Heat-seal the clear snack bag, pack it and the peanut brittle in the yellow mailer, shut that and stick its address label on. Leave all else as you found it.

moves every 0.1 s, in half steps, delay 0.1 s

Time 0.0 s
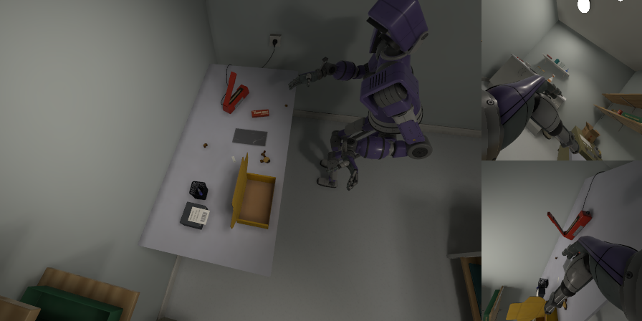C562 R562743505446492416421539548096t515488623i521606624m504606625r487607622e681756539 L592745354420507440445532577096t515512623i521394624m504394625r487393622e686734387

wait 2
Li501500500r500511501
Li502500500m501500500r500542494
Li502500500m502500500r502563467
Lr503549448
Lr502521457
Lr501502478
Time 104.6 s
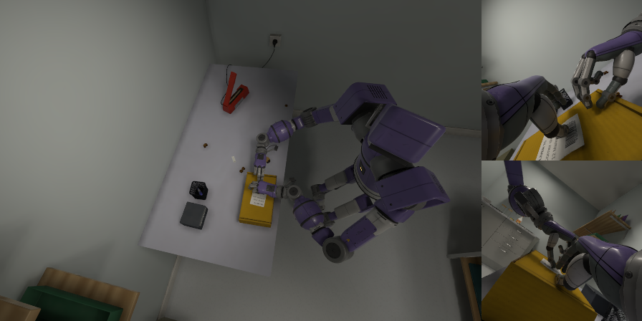C562 R500778370487568428489427433010t516537623i523562625m507562625r490541566e572744444 L494775355445582514579557478047t514485624i524423625m506424625r490460566e573736276

R500496500t498481503 L495464474i500497500e499478470
R502482506t498481503 L488450443t499502500e504464448
R502464512t498482503 L487440425t492490501e511452436
R503450516t499484501i501505500m500504500 L485436419t491488501e515444433
R505440526t500493499i501510500m500510500 L485436419t494491500e517442435
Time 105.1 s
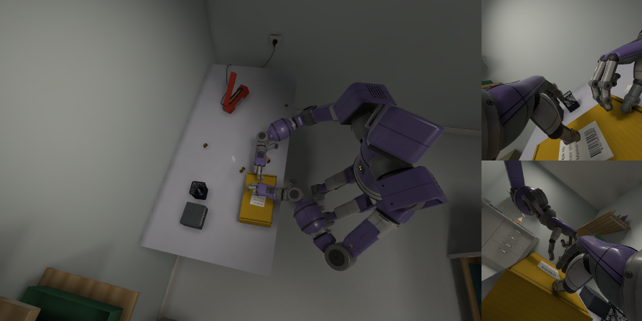C562 R501774371487568428489427433026t514521626i523562625m507562625r490541566e572742447 L492765346445582514579557479065t521498624i524418625m506418625r490460566e573729267

R508438538t501498498i500514500m500514500 L487444423e518446443
R508436546t501502499e514474543 L490456444t499498500e516458459
R508440544t501502499 L493472466e511472474
R507456534t501502500 L497488482
R503472522
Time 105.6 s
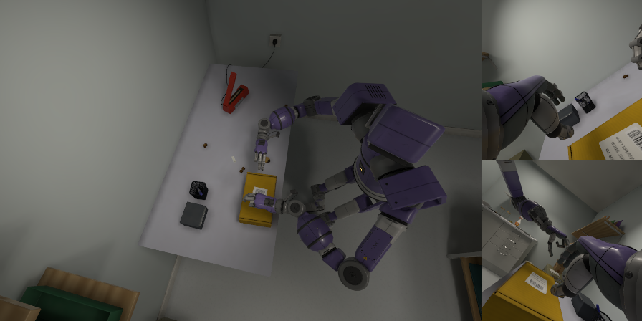C562 R503756382487568428489427433046t515516624i523577625m507577625r490541566e576733460 L489750328445582515579557479055t515489624i524418625m506418625r490460566e578716254

R502488510
hold
hold
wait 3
R500502502
hold
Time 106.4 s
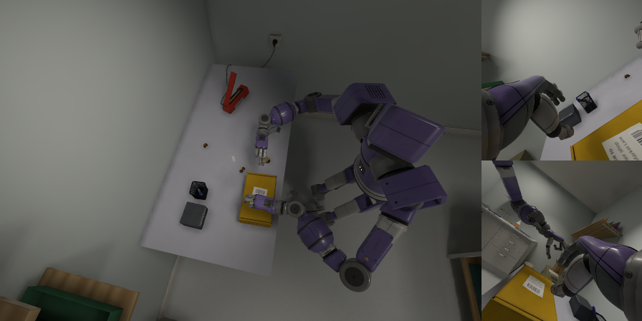C562 R503753384487568428489427433045t515517625i523577625m507577625r490541566e576732461 L489751328445582514579557479055t515488624i524418625m506418625r490460566e578716254

hold
hold
hold
hold
hold
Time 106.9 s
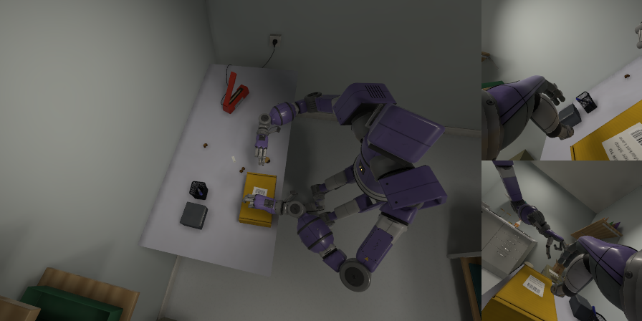C562 R503753384487568428489427433045t515517625i523577625m507577625r490541566e577732461 L489751328445582514579557479055t515488624i524418625m506418625r490460566e578716254

hold
hold
hold
hold
hold
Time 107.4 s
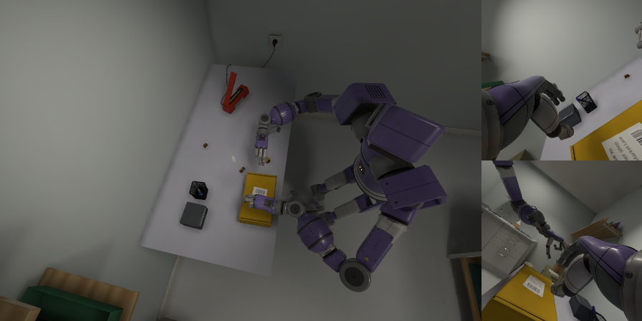C562 R503753384487568428489427433045t515517625i523577625m507577625r490541566e577732461 L489751328445582514579557479055t515488624i524418625m506418625r490460566e578716254

done
